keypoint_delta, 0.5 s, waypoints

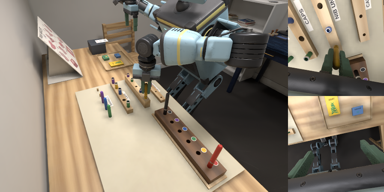R -73 289 1035, 0 100 0, -47 0 88, 110. L 19 435 576, 0 100 0, 100 0 -10, 14. Base. Camera 534, 1 63 78, 100 -2 0

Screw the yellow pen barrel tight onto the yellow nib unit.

R500500500 L501505501480499488517499509 B500500500
